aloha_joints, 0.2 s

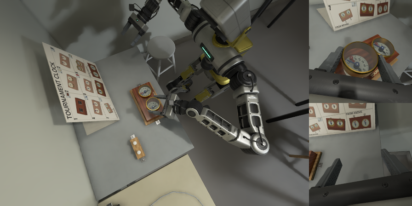R joints 112 88 -90 134 -109 61 42, 444 -297 954, 81 14 -57, 18 -98 0, 87. L joints 87 64 -80 125 -109 39 25, 482 114 910, 62 -61 -49, -71 -71 -1, 74. Torso joints 230. Base. Camera 595 317 1578, -17 -29 -94, -89 45 2
[1.522, 1.121, -1.405, 2.183, -1.908, 0.685, 0.444, 0.68, 1.950, 1.544, -1.569, 2.341, -1.898, 1.073, 0.737, 0.79, 0.230, 0.000, 0.000, 0.000]

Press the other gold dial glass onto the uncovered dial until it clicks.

[1.480, 1.131, -1.413, 2.187, -1.962, 0.639, 0.459, 0.57, 1.950, 1.545, -1.569, 2.341, -1.898, 1.073, 0.736, 0.79, 0.230, 0.000, 0.000, 0.000]
